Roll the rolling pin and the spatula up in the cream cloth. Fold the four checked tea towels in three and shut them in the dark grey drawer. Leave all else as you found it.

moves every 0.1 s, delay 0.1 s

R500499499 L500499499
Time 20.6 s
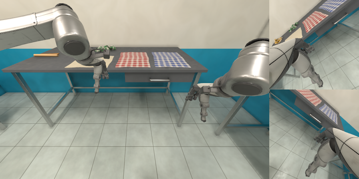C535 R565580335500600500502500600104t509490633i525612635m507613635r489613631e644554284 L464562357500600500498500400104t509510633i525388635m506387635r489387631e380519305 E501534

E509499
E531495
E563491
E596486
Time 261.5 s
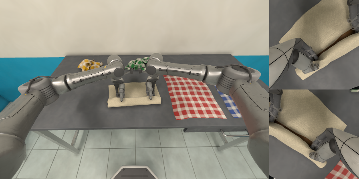C549 R525637358506569428493572569011t516538634i525565636m507565635r489560631e598570326 L480637355506569428506428431015t516464635i524434635m506433635r489433631e404582322 E500548

R501496495505500500500t499496500r500507500 L500496495504500500500t499504500i501497500r500497500
R501494494505500500500t499492500i500506500m500506500r500510500 L500494494505500500500t499507500i500494500m500495500r500495500
R501494493505500501500t500497500i500502500m500501500r500504500 L500494494505500500500t500503500i500498500m500498500r500498500
R501496493504500501500t499496500i500504500m500504500r500505500 L500495493504500500500t499504500i500496500m500496500r500496500
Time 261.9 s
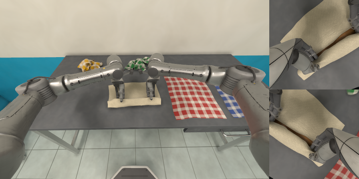C549 R526635357506574433493568573019t516534634i525568636m507568635r489568631e601569325 L480636354506573432506432427022t515468635i525430635m506430635r489430631e402582320 E500548

R502497492506500500500t500498500i500502500m500501500r500502500 L500497493506500501500t500501500i500498500m500498500r500499500
R501498491509500500500t499495500i500505500m500505500r500505500 L500498492509500501500t499505500i500495500m500495500r500495500
R501499490511500501500t500498500i500502500m500502500r500502500 L500498490511500501500t500502500i500498500m500498500r500498500
R500499488511500501500t499496500i500504500m500505500r500504500e512500493 L501499488511500501500t499505500i500496500m500496500r500496500
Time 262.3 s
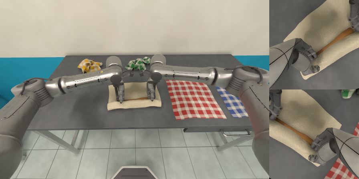C549 R526635354506580440492560580027t515529634i525572636m507572635r489573631e605568323 L480635351505580440507440421029t515472635i525426635m506426635r489426631e399582319 E500548

R500499488511500501500t500498500i500502500m500502500r500502500 L501500488511500501500t500502500i500499500m500499500r500499500
R500500489511500501500t499495500i500505500m500505500r500505500 L500500489511500501500t499505500i500496500m500495500r500496500
R500501489511500502500t500498500i500502500m500501500r500502500 L500500489511500501500t500502499i500498500m500498500r500498500
R500501490511500501500t499495500i500504500m500504500r500504500 L500500490511500500500t499504499i500495500m500495500r500495500
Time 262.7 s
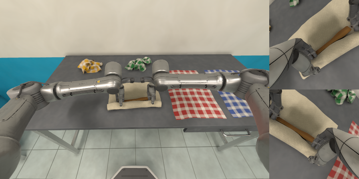C549 R526635351505589455492545589035t514526634i525576636m507576635r489577631e611569319 L480635348504589455508454411037t514476635i525423635m506423635r489422631e396584316 E500548

R500502491511500501500t499494500i500506500m500506500r500506500 L500501492512500501500t499505500i500495500m500495500r500495500
R500503493512500501500 L500503493512500501500
R500504494512500501500 L500505494512500501500
R500505494512500501500 L500506494512500501500
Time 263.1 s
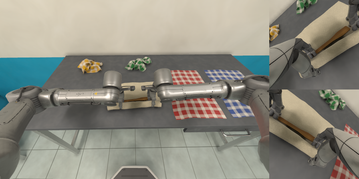C549 R526636348503596471491529595047t513519634i525583636m507583635r489583631e614573316 L480636345503596471509471405048t513481634i525417635m506417635r489417631e394587314 E500548

R500507495512500501500t500499500 L500507494512500501500
R501507495512500501500 L500507494511500501500e500508495
R500506495512500501500 L500506495512500501500e501507496
R500506495512500501500 L500506496512500501500
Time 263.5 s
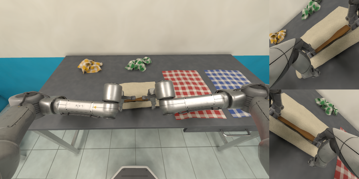C549 R526639347501599489491511599049t513518634i525584636m507584635r489584631e616580312 L480639344501599489509489401049t513482634i525417635m506417635r489416631e393592311 E500548

R500504497509500501500 L500505497509500501500i500499500
R500502498
R500501499501500500500i500499500 L500502499m500499501
Li500498500
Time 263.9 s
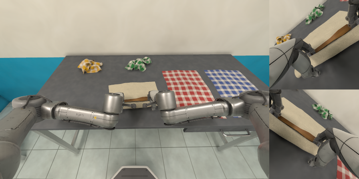C549 R526641347500600502490498600050t513518634i525584636m507584635r489584631e617585309 L480640343500600502509502400049t513482634i525417635m506417635r489416631e394595310 E500548

hold
hold
hold
Rm499500500 Li500500501
Rt500501500r500497500 Lt500497500i500503500m500502500r500502500
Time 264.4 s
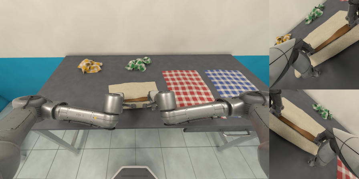C549 R526641347500600502490498600050t513518634i525584636m507584635r489584631e617585308 L480641343500600502509502400050t513482634i525416635m506416636r489416631e394595310 E500548

R500499501t500506500i500497500m500498500r500494500 L500500501t500495500i500502500r500506500
R500499502t500502500i500498500m500499500r500499500 L500500502t501491499i500504499m500503499r500506500
R500500502t501503500i500496500m500496500r500498500 L500499502t501488498i500506499m500504499r500505500
R500500502t501504500i500495500m500495500r500496500 L500499501t500500499i500501500m500501500r500501500
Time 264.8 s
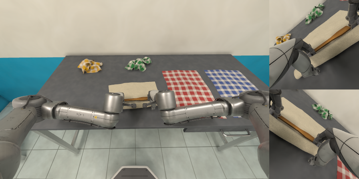C549 R527641347500600502490498600045t514521634i525582636m506582635r489581631e617585308 L480641344500600501509501400040t514475634i525420635m506419635r489421631e394595309 E500548

R499499502i500495500m500495500 L500499501t500501501i500502501m500504501r500502500
R499499501t501504500i500494500m500495500r500495500 L500499501t500500501i500503500m500504500r500504500
R500499501t500502500i500498500m500499500r500495500 L499499501i500505500m500505500
Rt500506499i500496499m500498500r500495500 Li500502500m500501500r500505500
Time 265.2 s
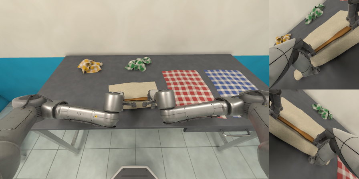C549 R526641349500600502490498600034t514526634i525576636m506576635r489575631e617585309 L480641345500600501509501400034t515474634i525424635m506424635r489424631e394594310 E500548

Rt500502500i500498500m500498500r499500500 Lt500494499i500503500m500502500r500505500
Rt500503500i500497500m500499500r500498500 L500500499t501489498i499506499m500503499
Rt500507498i500495499m500498499r500496500 Lt501488497m500504499r500504500
Rt501512497i499492498m500496499r500495500 Lt501489497i500505499m500503499r500505500
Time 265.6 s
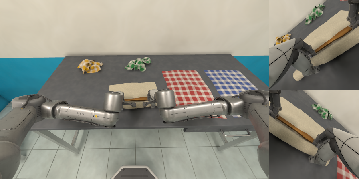C549 R526641349500600502490498600031t515527634i525574636m506574635r489573632e617585309 L480641345500600501509501400029t515472634i524427635m506427635r489427632e394594310 E500548

Rt501512497i499492498 Lt501489498i500505499
Rt501511498 Lt501489498r500504499
Rt501511498 Lt501489498r500505498
Rt501511497 Lt501488498m500503500
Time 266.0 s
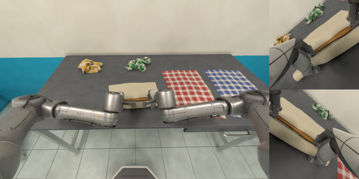C549 R526641349500600502490498600029t515528634i525573635m506573635r489572632e617585309 L480641345500600501509501400028t515472634i525428635m506427635r489427632e394594310 E500548

Rt501512497 Lt501488498i499505499r500504499
Rt501512497r500496499 Lt501488497r500503499
Rt501512498 Lt500499500i500499500m500501500r500501499
Rt501512498 Lt500498500m501500500
